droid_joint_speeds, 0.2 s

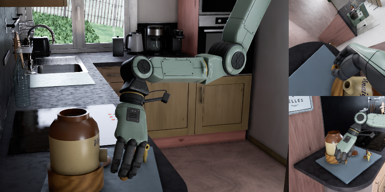R joints -37 24 72 25 -71 -70, 528 437 77, 24 -4 -97, -16 98 -7, 20, tips 20 36 148, 28 75 150, 4 77 150, -16 70 146. Torso joints 735. Camera 440 1354 514, 5 -97 -26, -100 -5 0

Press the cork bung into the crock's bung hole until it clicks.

[-0.22, -0.17, 0.36, -0.44, 0.02, -0.24, 0.96, 0.000, 0.000, 0.000, 0.000, 0.000, 0.000, 0.000, 0.000, 0.000, 0.000, 0.000, 0.000, 0.000]
